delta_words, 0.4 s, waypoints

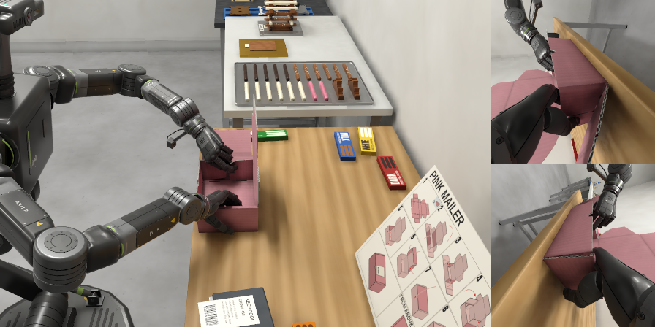R -40 874 1082, 60 79 9, 1 -12 99, 34, tips 15 22 124, 20 71 125, 4 72 125, -13 73 122, -27 71 109. L -38 848 1310, 77 63 2, -4 2 100, 0, tips 14 -38 124, 24 -49 125, 7 -50 124, -10 -43 56, -22 -42 51. Base. Camera 896, 0 54 84, 100 0 0

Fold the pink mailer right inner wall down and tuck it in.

R right 2 down 7 away 7 tipaway 7 tipright 3 open 22t500488500i501511500m500510501r500510500l499514500 L down 3 away 1 tipleft 1t507464480i494519491m497513493r500500500l500500500 B500500500
